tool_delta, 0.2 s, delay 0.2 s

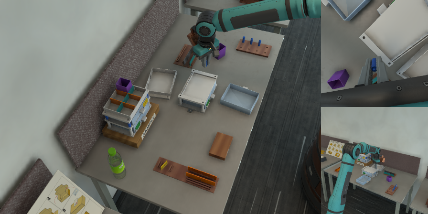R 122 1097 1103, 1 100 1, -81 1 -58, 10. Camera 1860, -6 78 62, 100 8 0

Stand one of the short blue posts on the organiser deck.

R523611510499500500490
